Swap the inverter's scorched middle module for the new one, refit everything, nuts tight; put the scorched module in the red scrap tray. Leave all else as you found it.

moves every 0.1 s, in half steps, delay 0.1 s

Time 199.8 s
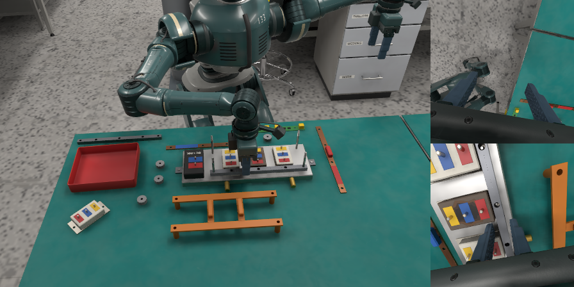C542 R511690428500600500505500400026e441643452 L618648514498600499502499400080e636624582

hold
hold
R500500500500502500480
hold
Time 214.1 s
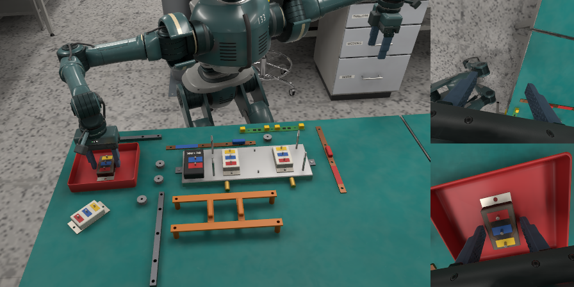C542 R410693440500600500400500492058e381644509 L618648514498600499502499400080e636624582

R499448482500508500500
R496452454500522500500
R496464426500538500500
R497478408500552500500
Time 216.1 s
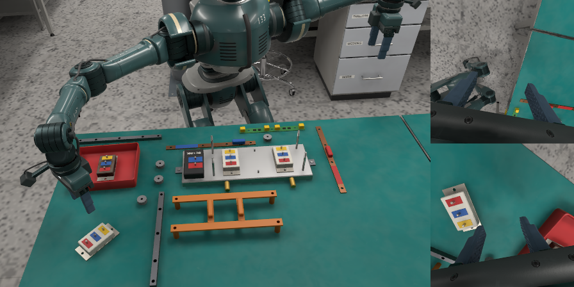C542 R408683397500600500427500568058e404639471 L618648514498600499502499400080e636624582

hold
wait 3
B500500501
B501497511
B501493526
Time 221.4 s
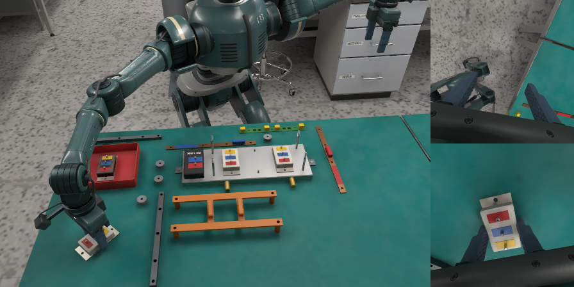C542 R418696379500600500424500565046e420643454 L619648523498600499512499401080e631624592

R506436503
R515422508500498500500
R539424524500492500500
R563440540500488500500
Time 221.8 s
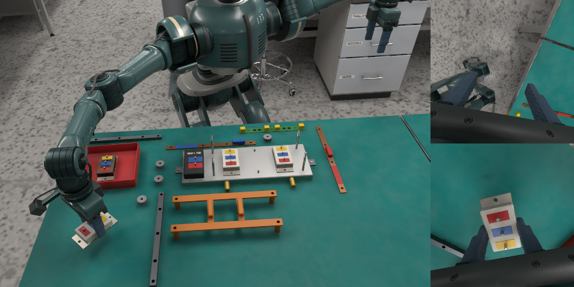C542 R420683380500600500423500564046e420638454 L619648523498600499512499401080e631624592

R581458551500484500500
R591472554500482498500
R596482557500482498500
R596486559502480498500
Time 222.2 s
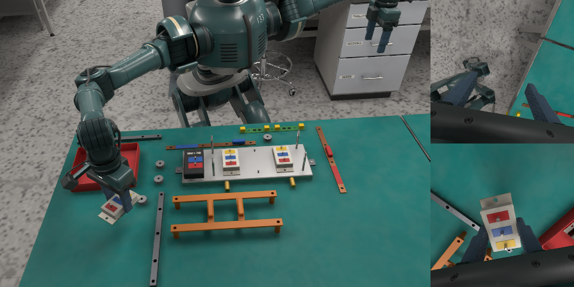C542 R437675390500600499416500555046e412637459 L619648523498600499512499401080e631624592

R598488559502478498500
R596488557502478500500e507492497
R596488557500478500500
R598486557500476498500
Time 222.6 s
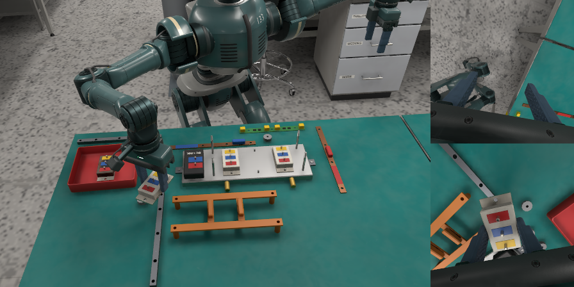C542 R457672402499600500409500542046e412637459 L619648523498600499512499401080e631624592

R598488559502476498500
R596488557502476500500
R598488557500476500500
R595486557500478500500
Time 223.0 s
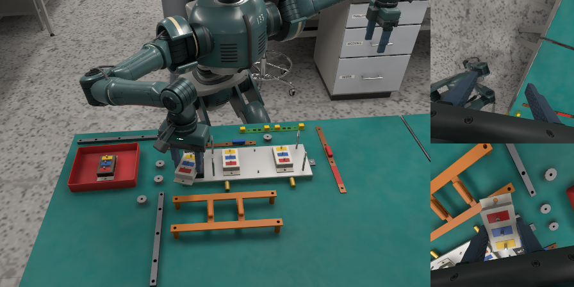C542 R477670414500600500403500525046e417636456 L619648523498600499512499401080e631624592

R594486559500478498500e548486477
R595486557502478500500e556482476
R596488557502480500500e566480476
R596492557500482500500
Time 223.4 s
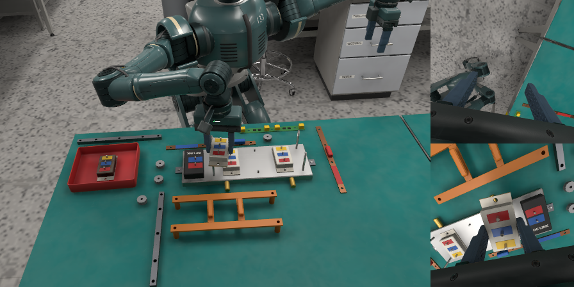C542 R497667426500600500400500510046e427633451 L619648523498600499512499401080e631623592

R595500557500484498500
R589512554500484498500
R567534540500488500500
R543554525
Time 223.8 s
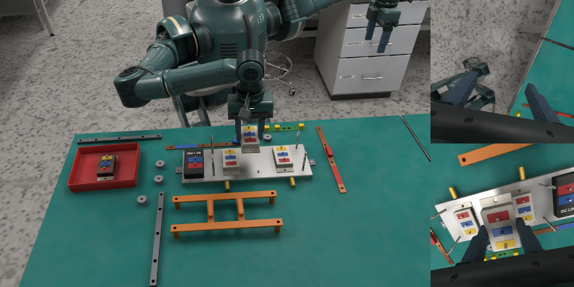C542 R516669437500600500400500497046e442631446 L619648523498600499512499401080e631624592

R519572509500498500500
R506580503
R500564500
R498538500
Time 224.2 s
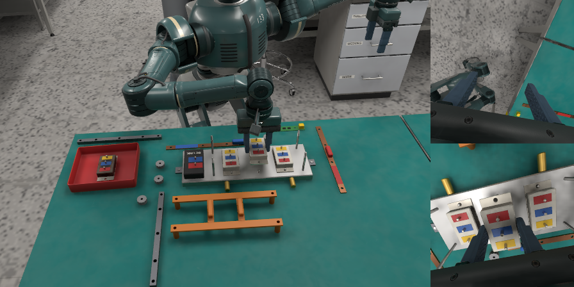C542 R520684439500600500400500496046e446637445 L619648523498600499512499401080e631624592

R500514500
R500504500
hold
hold
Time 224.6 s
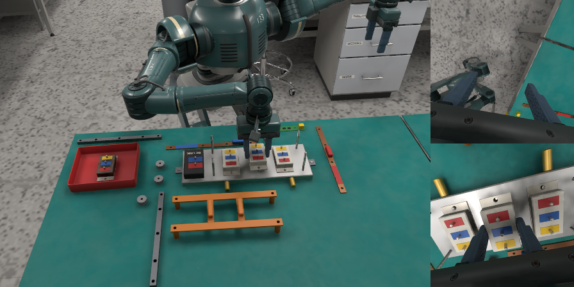C542 R520687439500600500400500496046e446639445 L619648523498600499512499401080e631624593

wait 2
R498502500
R498506500
R500508502
R500508500
R500508500
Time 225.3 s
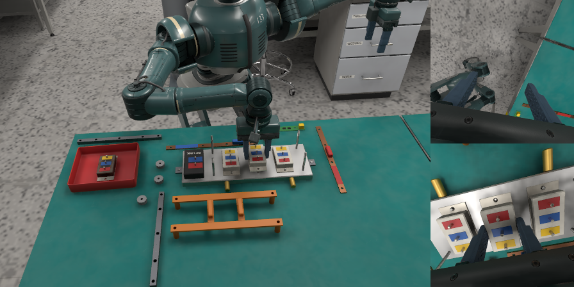C542 R520688439500600500400500496046e445640445 L619648523498600499512499401080e631624593

R500510500
R500510500
R500508500
R500506500
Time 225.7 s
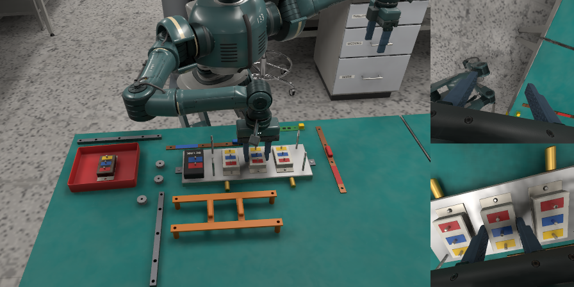C542 R520691439500600500400500496046e445641445 L619648523498600499512499401080e631624593

R500504500
R500504500
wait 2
R500502500
R500502500500500500512
hold
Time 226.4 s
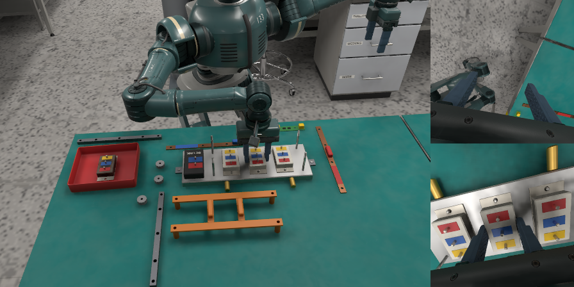C542 R520691439500600500400500496046e445641445 L619648523498600499512499401080e631624593

hold
hold
hold
R500498500
hold
